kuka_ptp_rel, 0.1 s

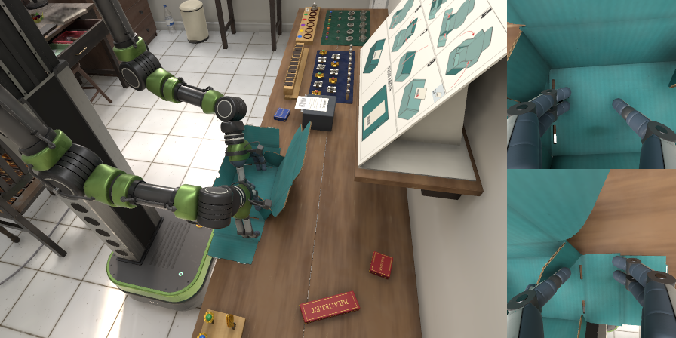R joints 1 7 82 49 -82 80, 552 -128 844, 21 15 -97, 2 -99 -15, 60, tips 0 -39 145, 12 38 147, -12 38 147. L joints -17 0 88 37 -67 81, 515 42 822, 38 0 -92, -15 -99 -6, 60, tips 0 39 145, 12 -37 146, -12 -39 147. Torso joints 715. Base. Camera 719 -549 1581, -22 62 -76, 97 23 -9

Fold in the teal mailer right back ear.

R: PTP_REL {A1 -1.09, A2 1.06, A3 -1.95, A4 -0.83, A5 1.29, A6 0.06}
R: GRIP(61.9)
L: GRIP(69.6)
